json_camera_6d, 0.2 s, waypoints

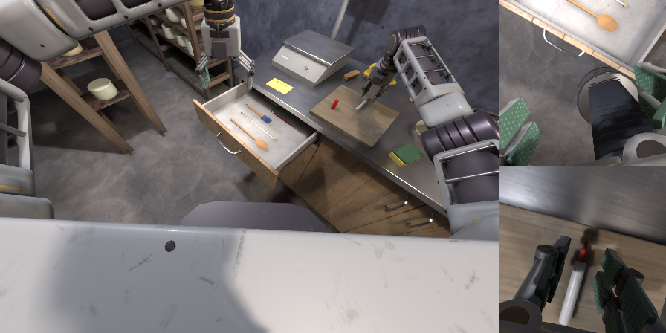R 546 -328 750, 21 33 92, 67 64 -38, 40. L -63 -238 485, 0 51 86, 100 4 -2, 112. Camera 695, 0 -51 -86
{"right": {"position": [0.546, -0.328, 0.750], "rotation": [0.712, -0.696, 0.086, 0.670, 0.639, -0.377], "gripper": 0.040}, "left": {"position": [-0.063, -0.238, 0.485], "rotation": [0.045, -0.861, 0.507, 0.999, 0.039, -0.022], "gripper": 0.112}}

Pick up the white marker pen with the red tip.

{"right": {"position": [0.548, -0.323, 0.760], "rotation": [0.711, -0.699, 0.079, 0.670, 0.639, -0.377], "gripper": 0.040}, "left": {"position": [-0.063, -0.238, 0.484], "rotation": [0.045, -0.862, 0.506, 0.999, 0.039, -0.023], "gripper": 0.112}}
